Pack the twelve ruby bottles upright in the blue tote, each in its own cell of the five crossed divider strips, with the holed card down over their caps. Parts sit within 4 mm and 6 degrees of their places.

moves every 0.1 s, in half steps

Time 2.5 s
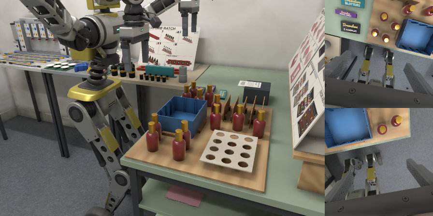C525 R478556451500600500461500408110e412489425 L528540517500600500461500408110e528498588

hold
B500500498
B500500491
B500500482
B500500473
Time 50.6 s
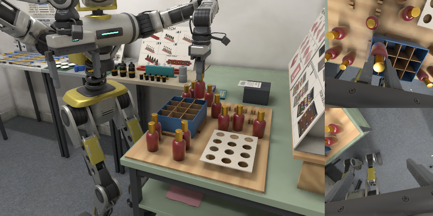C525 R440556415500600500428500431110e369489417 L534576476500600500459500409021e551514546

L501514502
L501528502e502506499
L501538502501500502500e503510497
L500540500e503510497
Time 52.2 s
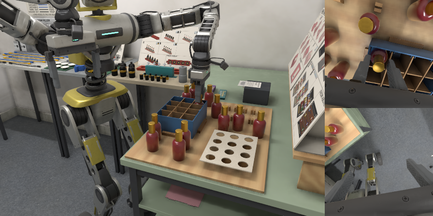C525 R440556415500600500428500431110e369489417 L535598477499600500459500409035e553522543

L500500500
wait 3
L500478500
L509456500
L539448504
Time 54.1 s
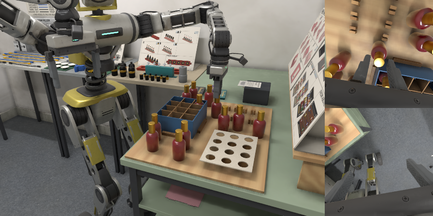C525 R440556415500600500428500431110e369489417 L552596478500600500459500409035e553522548

L500524500
L502510499500500500465
L500504500
hold
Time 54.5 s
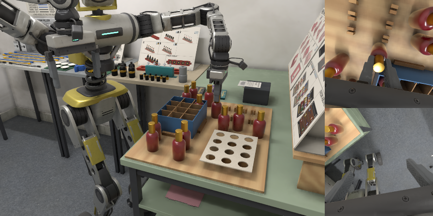C525 R440556415500600500428500431110e369489417 L553599478500600500459500409021e553524547

hold
L500504500
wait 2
L500486500
L500464500
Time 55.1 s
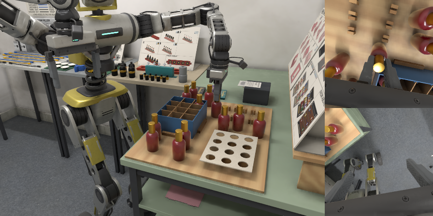C525 R440556415500600500428500431110e369489417 L553597478500600500459500409021e553524548

L499434498
L497412499e493466510
L495398498e491458509
L488398492e490458502
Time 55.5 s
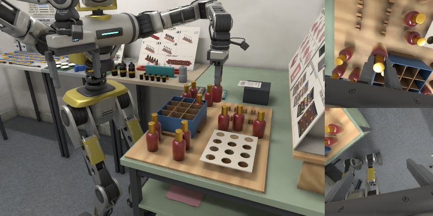C525 R440556415500600500428500431110e369489417 L552578478500600500459500409021e552517550

L462414478e491462484
L435438463e490464463
L416474455e491472447
L413504454e493486442
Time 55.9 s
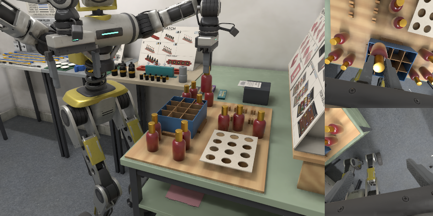C525 R440556415500600500428500431110e369489417 L540568471500600500459500409021e549510543

L434532466e496500451
L461546481e499508468
L483536492
L495520498
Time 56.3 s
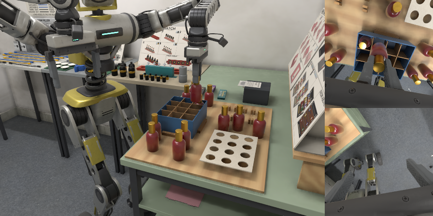C525 R440556415500600500428500431110e369489417 L530575466500600500459500409021e549510535

hold
hold
hold
L502512499
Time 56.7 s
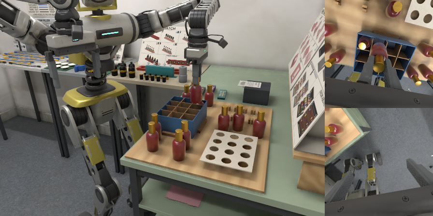C525 R440556415500600500428500431110e369489417 L530576466500600500459500409021e549511535

L502526499
L500536500
L500540500
L501546502
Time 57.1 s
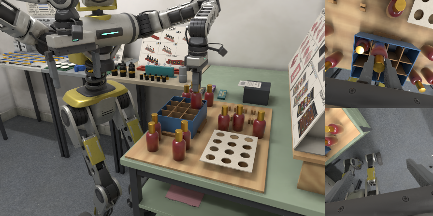C525 R440556415500600500428500431110e369489417 L530584466500600500459500409021e550514534

L501552502
L500554500
L498550501
L500538500
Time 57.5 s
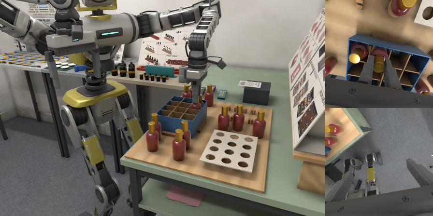C525 R440556415500600500428500431110e369489417 L530595466500600500459500409021e551519532

L500524500
L500512500
L500506500500500500514
L500500500
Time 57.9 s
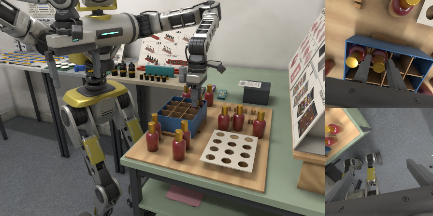C525 R440556415500600500428500431110e369489417 L530598466500600500459500409035e551521532

hold
L500498500
hold
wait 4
L502482499
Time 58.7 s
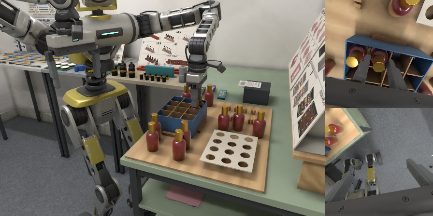C525 R440556415500600500428500431110e369489417 L530598466500600500459500409035e551521532

L506464495e496480500
L530456480e494480492
L555460462e494490483
L575476448e493500470
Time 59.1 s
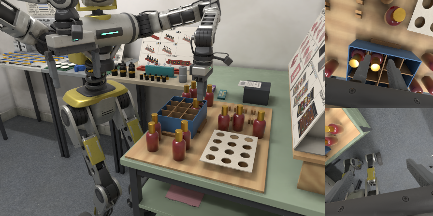C525 R440556415500600500428500431110e369489417 L536589462500600500459500409035e550518531

L584494443
L575504448
L559508460
L534510478
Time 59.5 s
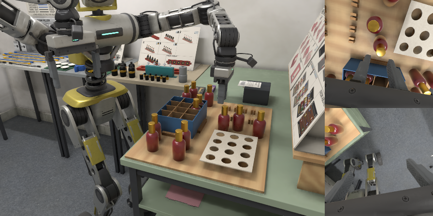C525 R440556415500600500428500431110e369489417 L552589451499600500459500409035e549521522

L512510492
L502508499
hold
hold
